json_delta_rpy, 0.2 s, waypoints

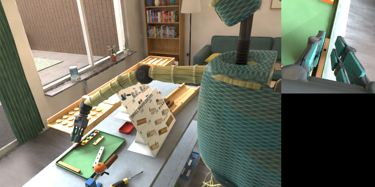R 961 195 66, -4 64 -77, 100 7 0, 24. Base. Camera -88 845 928, 53 -72 -44, -82 -56 -8

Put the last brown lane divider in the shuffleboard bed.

{"arm": {"position": {"x": -0.6, "y": -0.3, "z": -12.8}}, "base": {"forward": 0.1, "left": 0.0, "turn_left": 0.0}}
